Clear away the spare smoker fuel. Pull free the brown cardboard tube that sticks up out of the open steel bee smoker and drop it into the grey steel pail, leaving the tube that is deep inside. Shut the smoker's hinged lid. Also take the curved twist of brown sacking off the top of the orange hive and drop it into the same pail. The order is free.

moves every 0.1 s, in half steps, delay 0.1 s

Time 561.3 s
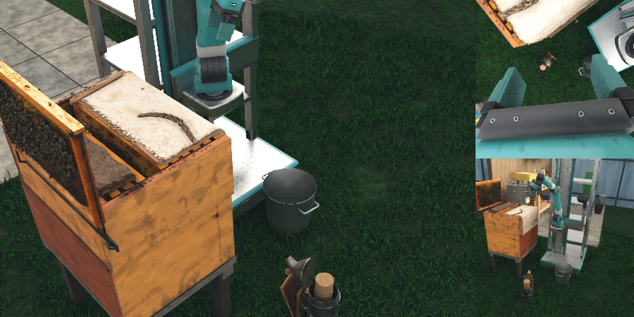C539 R478692615468593481469509595094e470682682

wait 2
R503506497503500497500
R507514491505498490500
R513522484505496485500
R518528478505496479500
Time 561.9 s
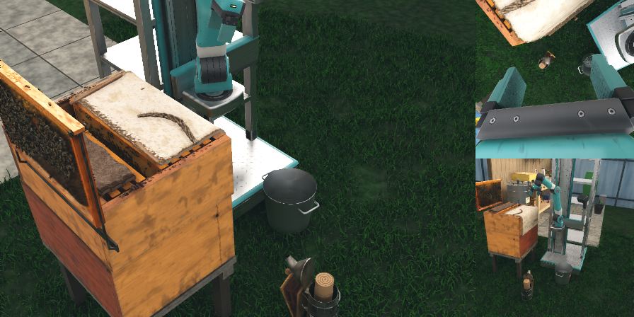C539 R479693614473595483469508595094e470682681

R518536468505496474500
R514538456502496471500
R507542446496496472500
R495546436490496474500
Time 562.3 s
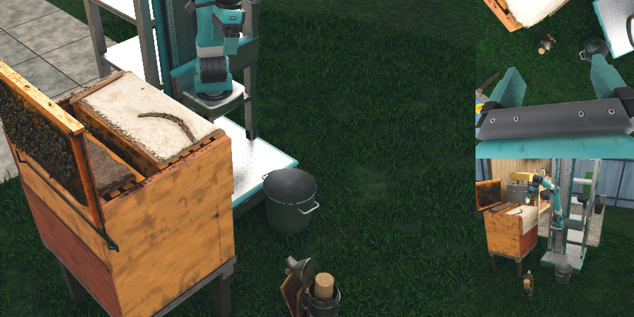C539 R482701606491598485468511594094e469682680

R478548425483500478500e494500496
R457548420478504487500
R430548422473506497500
R400548428471508509500
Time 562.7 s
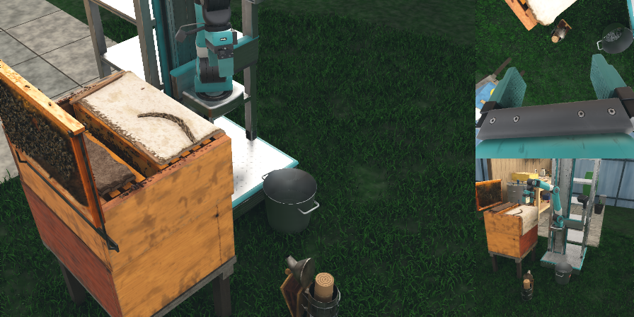C539 R477712591504596473471526592094e468682679

R378548443472510523500
R362548462477512536500
R352544487485512544500
R347536508492512552500
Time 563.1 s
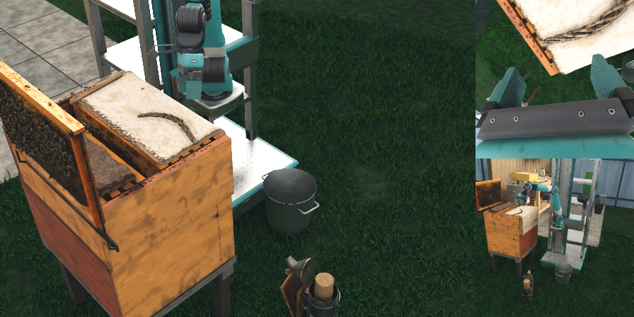C539 R451722580485589457471537588094e466682678

R352528528501510555500
R365518544510510556500
R382510555515510552500
R402502558518510547500
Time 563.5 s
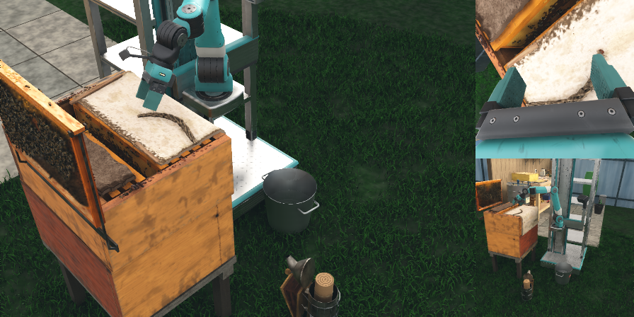C539 R421727586450577462465523591094e465683678

R422498553519508538500
R442496543518506530500
R461494532512504521500
R481496518507502512500
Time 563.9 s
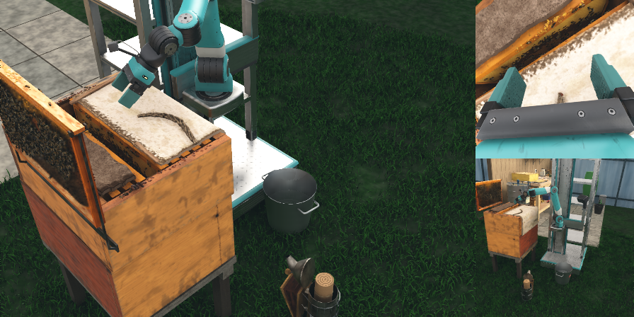C539 R405727596430566473466502594094e464683677

hold
hold
R497520493500500500460
R493540488500500500460
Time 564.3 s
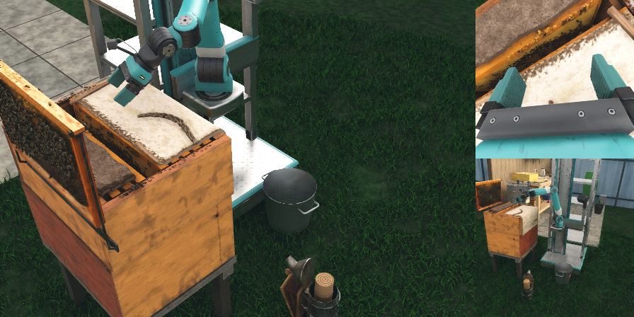C539 R404727598428564475467500594094e464683677

R492552484500500500460
R492550484500500500477
R492544486
R494532489
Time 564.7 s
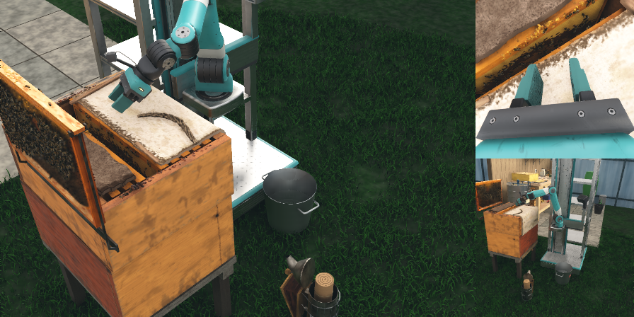C539 R402737594427564475467499594040e463684671

R499516496
R500506500
hold
hold
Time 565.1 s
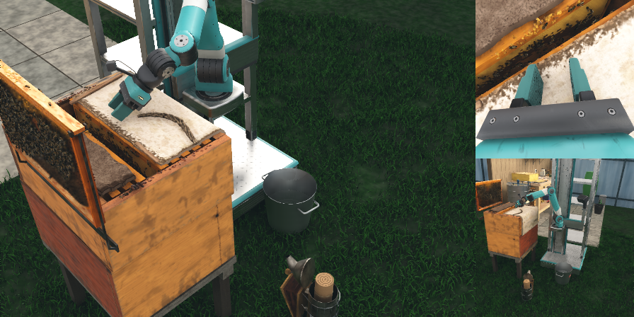C539 R402741593427564475467499594040e462685670

R500502500
R500506500
R500508500
R500508500
R500510500
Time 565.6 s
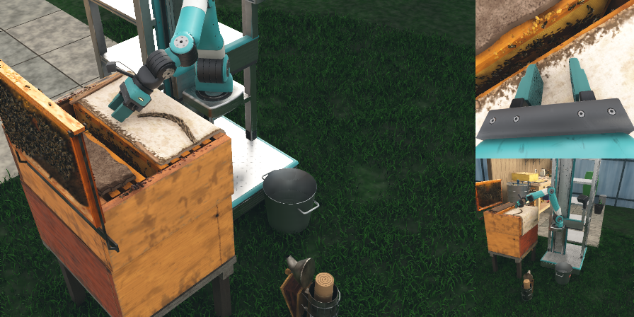C539 R401742593427564475467499594040e462685670

R500510500
R500510500
R500508500
R500500500
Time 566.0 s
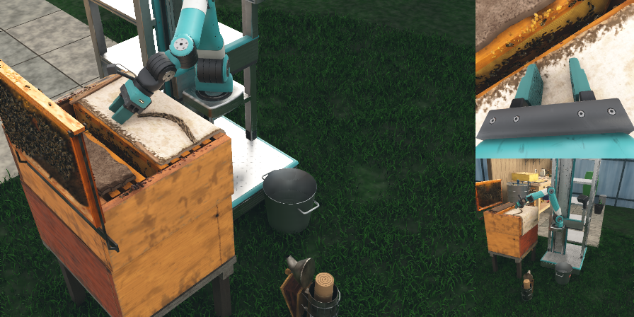C539 R402743593427564475467500594040e462685670

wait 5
R500502500
R500504500
R497504497
R491504493
R485504489
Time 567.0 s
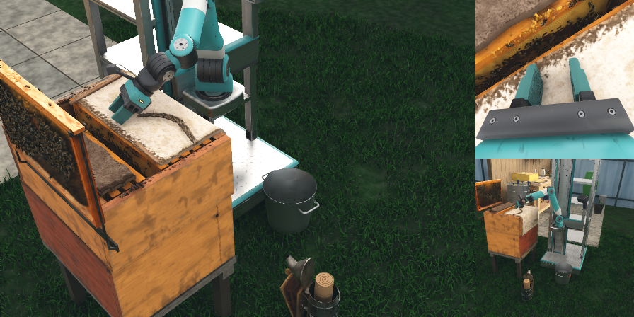C539 R400743592427564475467500594040e462685669

R482504486
R481504484
R481504484
R484504487
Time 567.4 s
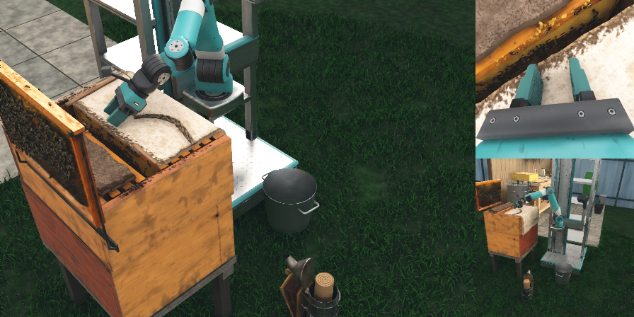C539 R397743590428564475467500594040e460687666

R488504490
R491504493
hold
hold
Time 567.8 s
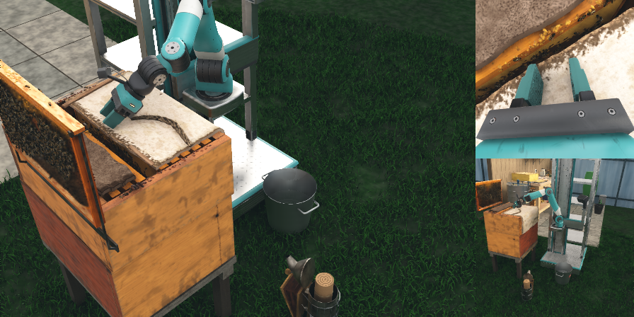C539 R396743588428564475467500594040e460687665

hold
hold
hold
hold
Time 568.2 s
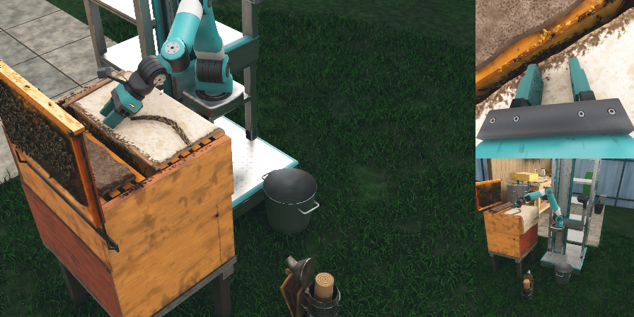C539 R396743588428564475467500594040e460687665

hold
hold
hold
hold
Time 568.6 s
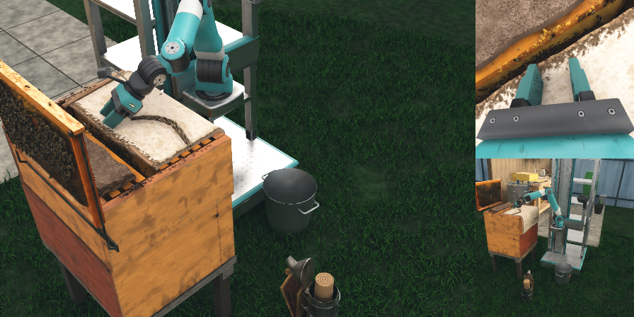C539 R396743588428564475467500594040e460687665

hold
hold
hold
hold
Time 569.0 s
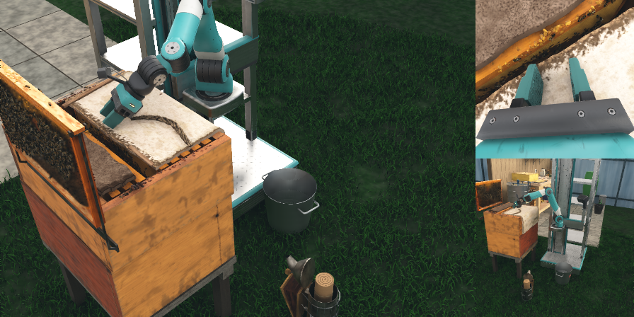C539 R396743588428564475467500594040e460687665

hold
R502486499
R507468502500502500500
R525456503500506500500
R547460506500512500500
R571472507500518500500
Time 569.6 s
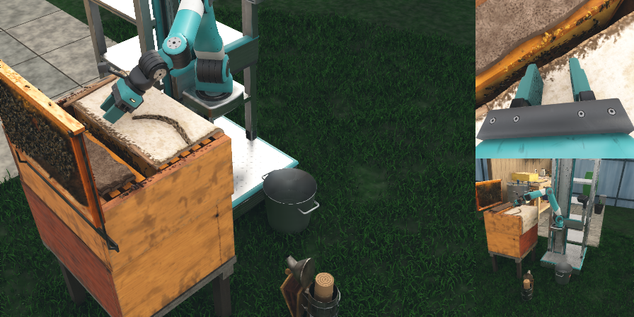C539 R399737589427564477470500595040e462687666

R585482509500522500500
R583490509500522500500
R578492509500520500500
R560494507500516500500
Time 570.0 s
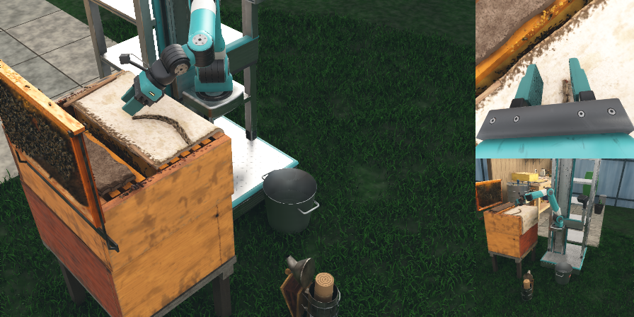C539 R416733591424564488484500599040e469688662

R543496505500512500500
R522498502
R509500501
hold
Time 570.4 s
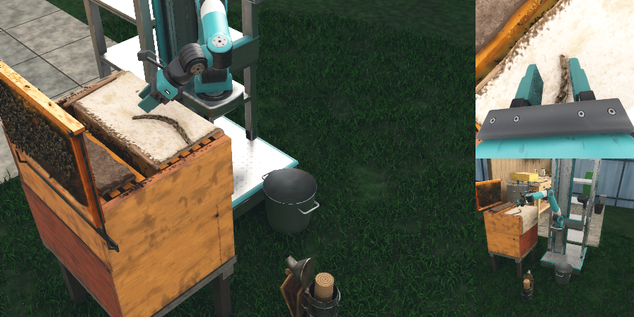C539 R424732592424564493490500600040e472689660

R500500500
hold
R495510504
R489526511500502500500
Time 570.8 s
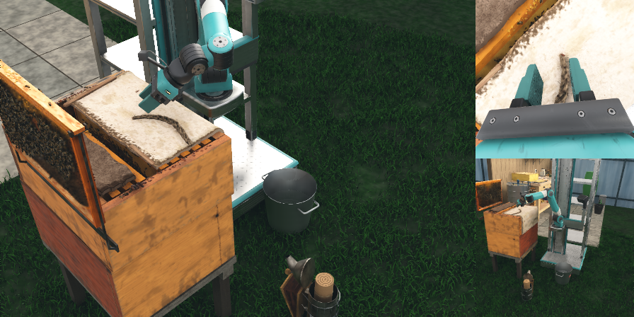C539 R423733592424564493490500600040e472689660

R486536514
R487536511
R489530506
R493528503
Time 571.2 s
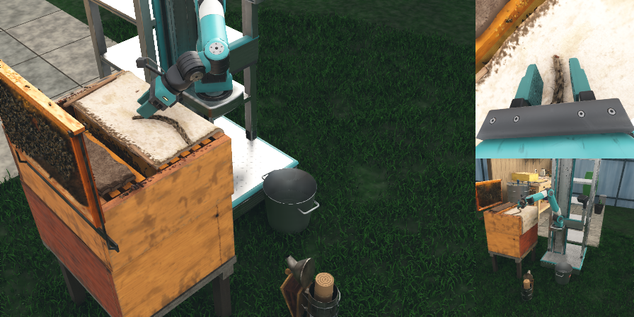C539 R421740594424564493491500600040e471689661

R496520501
hold
R500502500
hold
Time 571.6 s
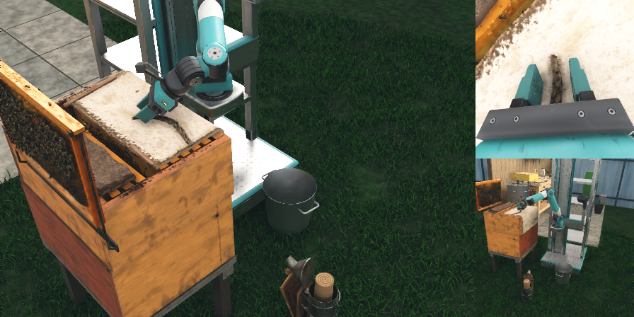C539 R420743594424564493491500600040e470689661

hold
R500500500500500500460
hold
hold
hold
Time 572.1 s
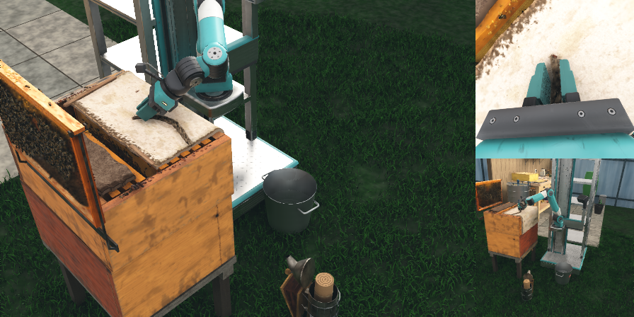C539 R420743594424564493491500600013e470689661

hold
hold
R501484504
R506460511
R523446521497498499500
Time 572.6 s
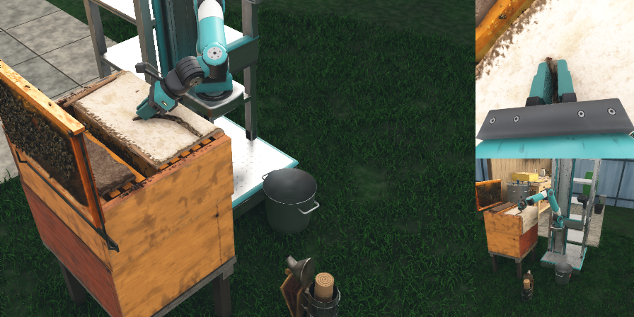C539 R420741595424564493491500600012e471688662

R549448533496496495500
R575468540495494493500
R593492542495492491500
R601512541492490490500
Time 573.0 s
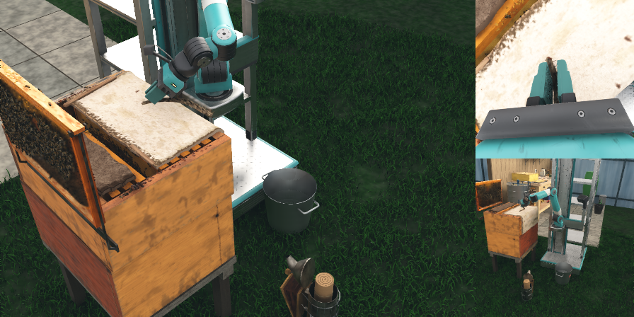C539 R432732602426566489488503599011e474684674

R603518540491490488500
R603518540493490488500
R605518540493490488500
R605518540493488488500
